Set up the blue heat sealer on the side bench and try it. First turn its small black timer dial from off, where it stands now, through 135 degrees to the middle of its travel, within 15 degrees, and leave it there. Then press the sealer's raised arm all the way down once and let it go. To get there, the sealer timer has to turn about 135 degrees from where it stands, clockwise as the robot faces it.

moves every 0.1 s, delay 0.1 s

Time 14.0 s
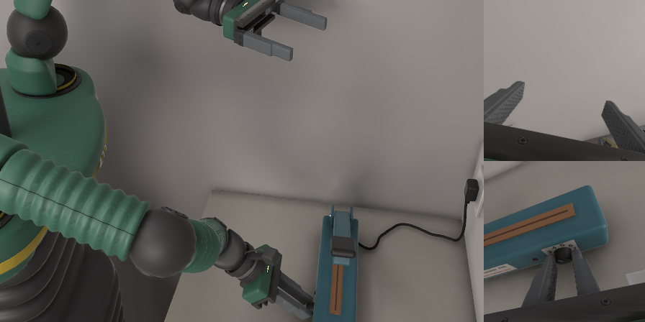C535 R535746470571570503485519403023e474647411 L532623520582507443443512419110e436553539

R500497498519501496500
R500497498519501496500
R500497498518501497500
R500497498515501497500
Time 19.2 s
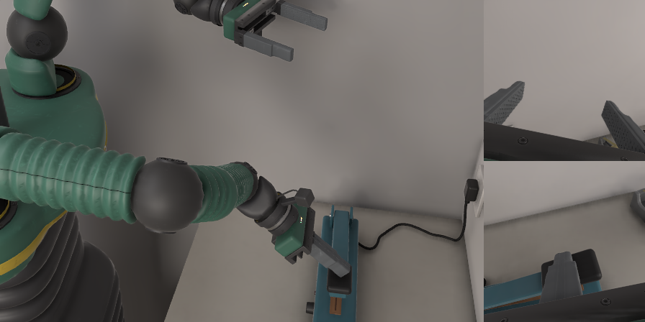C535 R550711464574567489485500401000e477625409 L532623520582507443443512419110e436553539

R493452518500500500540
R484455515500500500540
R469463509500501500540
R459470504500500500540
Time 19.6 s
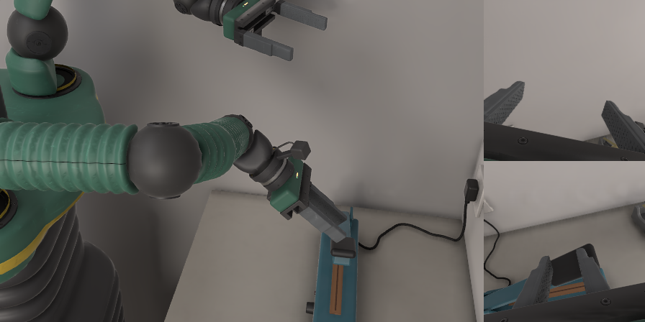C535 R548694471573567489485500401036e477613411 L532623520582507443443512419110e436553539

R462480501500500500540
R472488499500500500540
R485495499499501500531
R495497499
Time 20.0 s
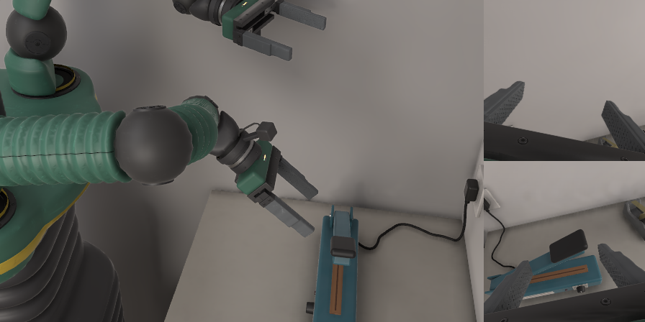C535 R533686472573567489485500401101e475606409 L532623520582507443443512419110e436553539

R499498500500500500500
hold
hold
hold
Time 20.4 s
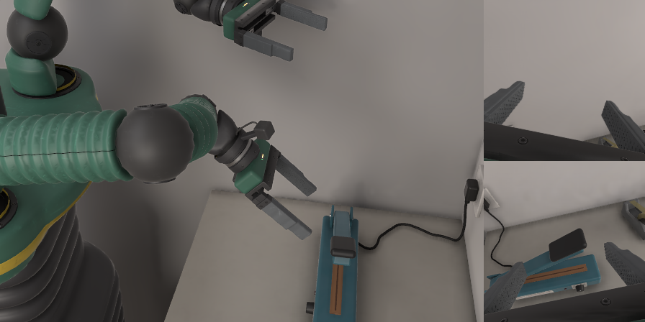C535 R533685472573567489485500401110e475606409 L532623520582507443443512419110e436553539

hold
hold
hold
hold
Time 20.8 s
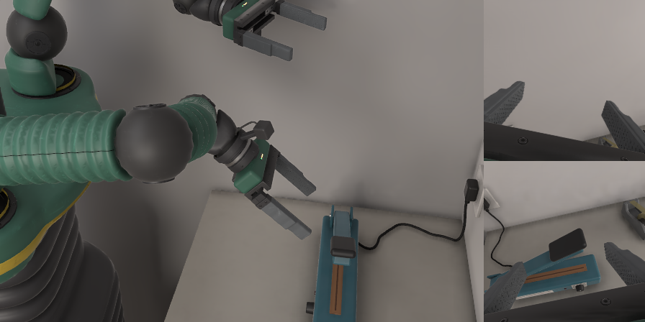C535 R532685472573567489485500401110e475605409 L532623520582507443443512419110e436553539

hold
hold
hold
hold
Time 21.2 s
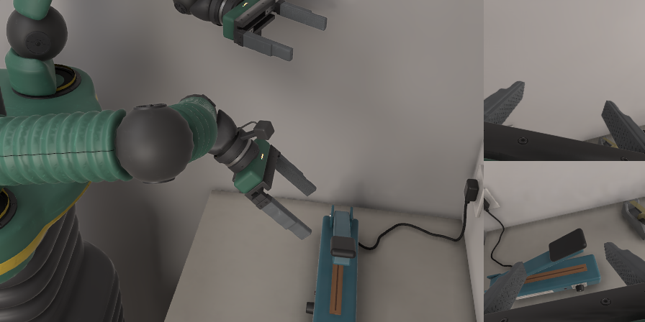C535 R532685472573567489485500401110e475606409 L532623520582507443443512419110e436553539

done
